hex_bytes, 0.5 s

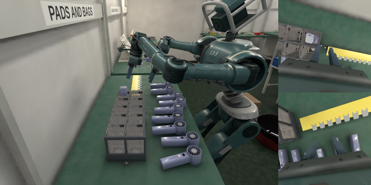R 66 414 1015, -36 93 0, 5 1 100, 52. L -66 334 882, -32 95 0, 2 1 100, 28. Base. Camera 1351, -1 45 89, 100 2 0

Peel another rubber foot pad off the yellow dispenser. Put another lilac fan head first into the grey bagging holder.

72EB9F8EF7E738A81486257CAF29EB7FE8337F1BFA800800800
